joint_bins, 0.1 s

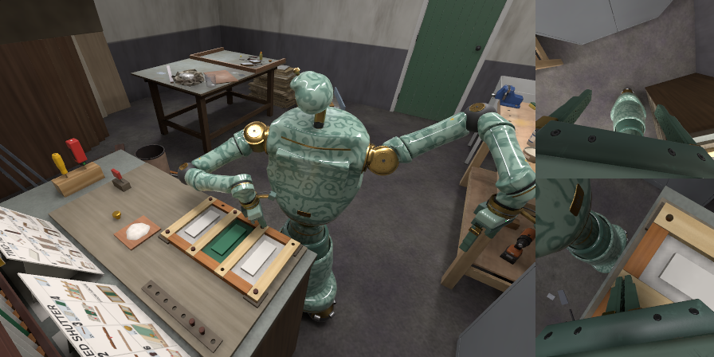R joints 64 50 -61 137 123 -109 -4, 308 -129 64, -17 31 -93, 86 51 1, 3. L joints 41 131 -39 113 149 -91 67, 282 538 217, 0 0 -100, 70 -71 0, 110. Torso joints 284. Base. Camera 978 119 827, -75 -26 -61, -34 94 1

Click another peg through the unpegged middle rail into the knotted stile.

136 128 129 125 136 127 132 15 128 128 128 128 128 128 128 255 128 128 128 128
